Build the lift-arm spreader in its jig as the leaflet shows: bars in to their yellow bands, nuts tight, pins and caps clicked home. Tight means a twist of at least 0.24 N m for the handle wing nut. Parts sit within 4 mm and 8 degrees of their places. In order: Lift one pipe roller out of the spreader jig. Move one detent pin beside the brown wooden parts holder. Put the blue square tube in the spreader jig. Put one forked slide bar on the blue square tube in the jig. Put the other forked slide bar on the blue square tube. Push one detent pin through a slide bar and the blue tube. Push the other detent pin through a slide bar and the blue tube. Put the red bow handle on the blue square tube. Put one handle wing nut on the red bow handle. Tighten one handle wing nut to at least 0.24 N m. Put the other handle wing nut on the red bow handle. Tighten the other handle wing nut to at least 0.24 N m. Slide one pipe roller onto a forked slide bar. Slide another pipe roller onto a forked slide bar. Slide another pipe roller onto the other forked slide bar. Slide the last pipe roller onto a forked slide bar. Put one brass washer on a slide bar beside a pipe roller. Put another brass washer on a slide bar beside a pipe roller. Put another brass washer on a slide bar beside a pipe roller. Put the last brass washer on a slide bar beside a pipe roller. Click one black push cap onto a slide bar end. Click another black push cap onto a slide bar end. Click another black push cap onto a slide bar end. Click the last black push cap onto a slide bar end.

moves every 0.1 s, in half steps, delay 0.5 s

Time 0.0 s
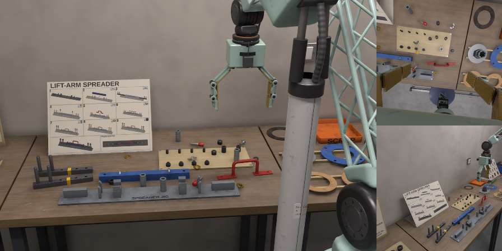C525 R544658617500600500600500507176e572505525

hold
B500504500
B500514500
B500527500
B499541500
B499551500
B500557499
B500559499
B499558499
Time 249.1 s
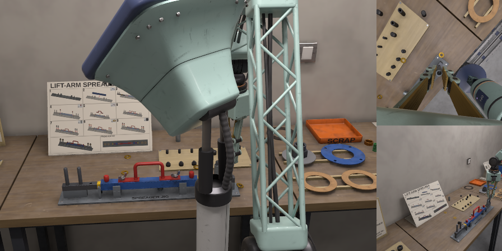C525 R532691586500600500557499418020e539525501

R500500500500500500513
R500500500
hold
hold
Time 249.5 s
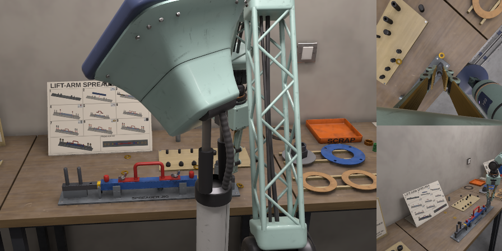C525 R532698586500600500557500418020e539527505

hold
hold
hold
hold
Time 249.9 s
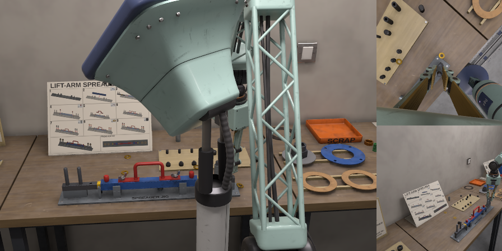C525 R532698586500600500557500418021e539527505

R500468500500500500504
R498432504
R494400513
R485396531500504500500
R470416557497510501500
R456448585497514501500
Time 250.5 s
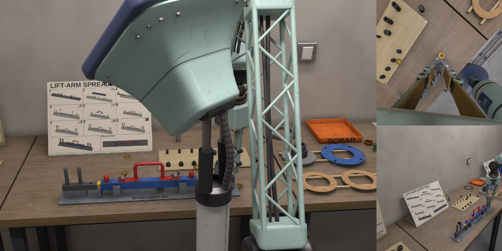C525 R532698586500600500557500418033e539527505

R448492606497516501500
R447518610500516500500
R446534611502518501500
R446538611502518501500
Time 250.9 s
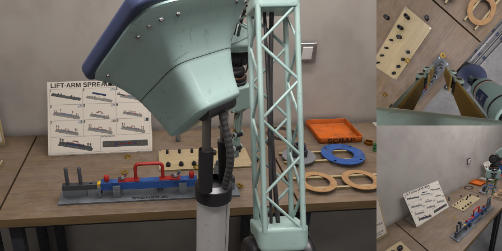C525 R531680589500600501556501417037e539523495

R447536610504516502500
R444538611504516502500
R445538609504518502500
R444538611506518501500
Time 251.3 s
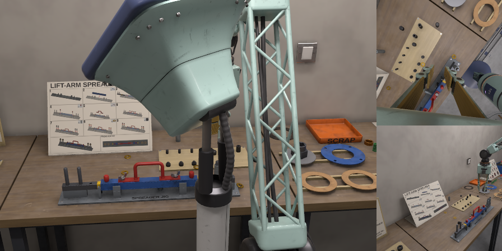C525 R522675609500600499547499412037e535529509

R444538611506518501500
R445538609505516503500
R447540612505516503500
R447538610505516503500
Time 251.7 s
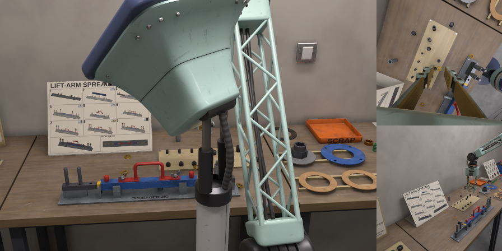C525 R511682631501600498535497407037e528543530

R447540603506516501500
R451544596506516501500
R462544577506512501500
R475542557505508503500
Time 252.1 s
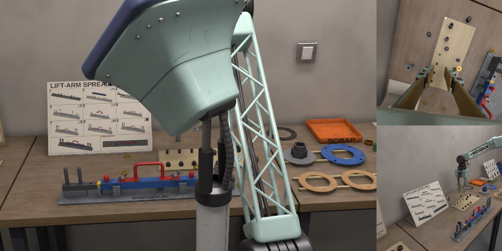C525 R499689654501600497523497403037e521560549

R486526529
R495512511505502503500
hold
hold
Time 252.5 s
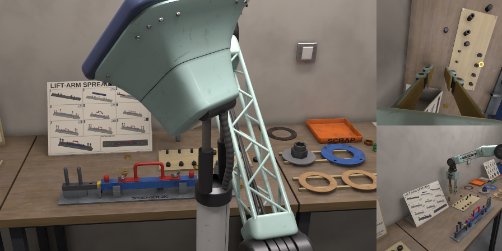C525 R489696675501600497512497401037e514582566

hold
hold
R499522502503500499500
R499544502
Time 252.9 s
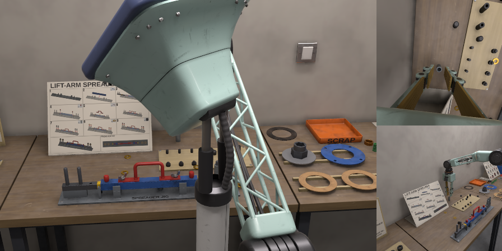C525 R486702683500600498508498400037e512591572

R497554501
R500544500
R500524500
hold
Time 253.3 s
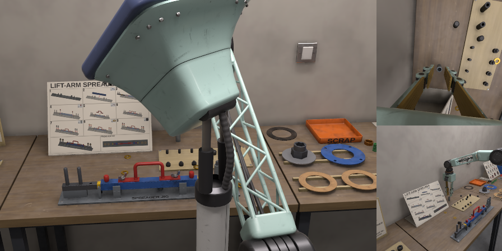C525 R486702683500600499508499400037e512590571

hold
hold
hold
R500500500500500500463
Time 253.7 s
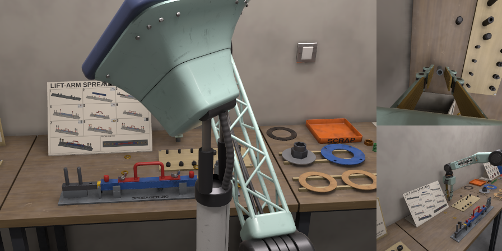C525 R485711683500600500508500400037e511592573

hold
hold
hold
hold
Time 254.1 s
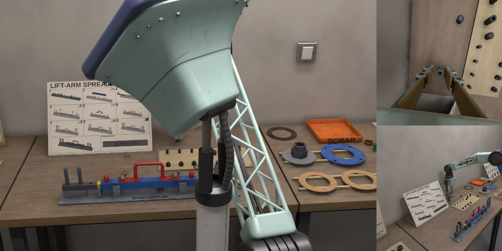C525 R486712683500600500508500400037e511592573

hold
R494486490
R482460473500496500500
R463440449502492501500
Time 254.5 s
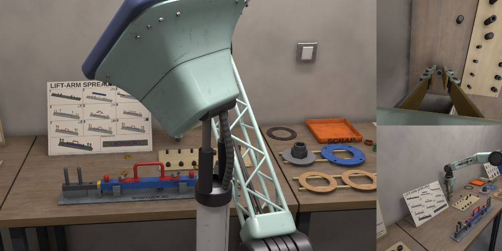C525 R486712683500600500508500400020e511592573

R443442421500490500500
R431454404498488499500
R427462398496486498500
R428468396496484500500
R426470395496484500500
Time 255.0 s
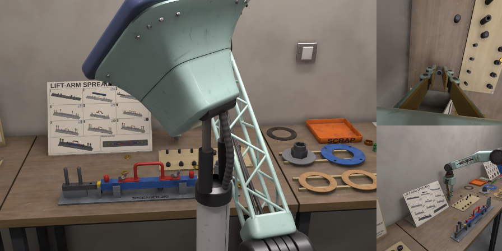C525 R483707679500600501510501400020e511589571

R425470394496486500500
R426470397496486500500
R427470398494484499500
R426468397496484500500
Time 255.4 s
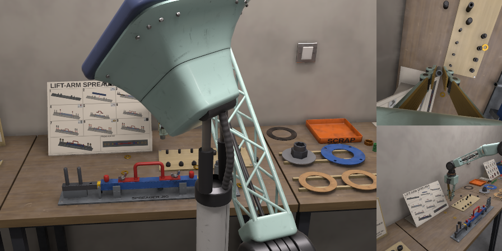C525 R468698660500600503519503402020e505571556

R426470397496486500500
R426470395495486502500
R426470397495486502500
R426470397496484500500
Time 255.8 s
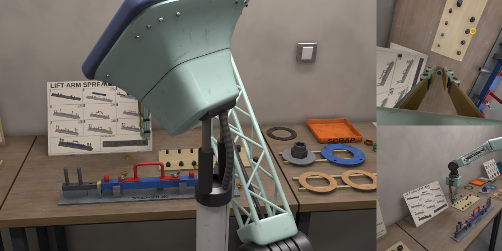C525 R453692638500600503529503404020e498558540

R426470397496484500500
R426472397496486500500
R427472400495486502500
R427476402495486502500
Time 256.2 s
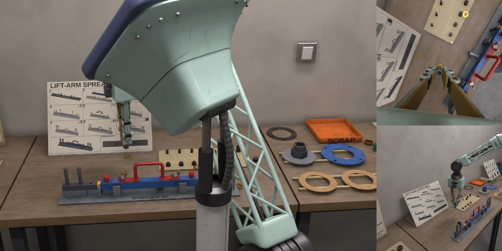C525 R437686616500600503540502408020e492549526

R437486416496488500500
R449500431497490501500
R467510457497492501500
R485506481
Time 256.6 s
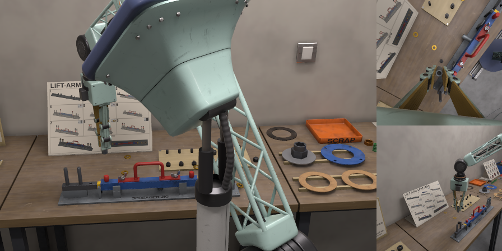C525 R421680595500600503549502413020e487542512

hold
hold
hold
hold
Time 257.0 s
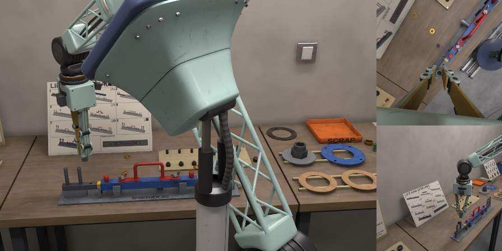C525 R409678578501600502556502417020e482539501

hold
hold
hold
R489512495498500499500
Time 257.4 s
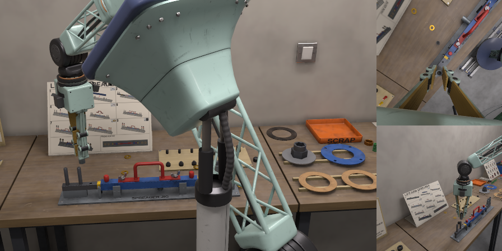C525 R408678577500600501557501418020e481539501

R481526489
R482534491
R494532495
R500544500
R502558501
R500564500
R500554500
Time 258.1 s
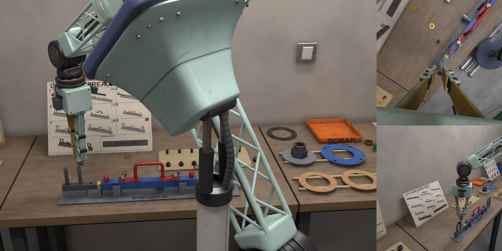C525 R406681576500600500557500418020e479541502

R500532500
hold
hold
hold
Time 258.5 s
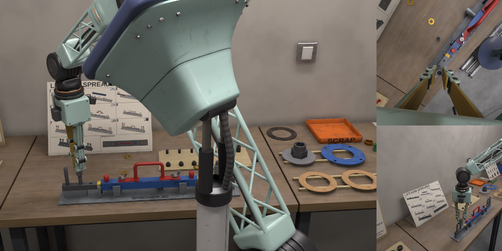C525 R405691575501600500557500418020e476544505

R500500500500500500513
R500500500
hold
hold
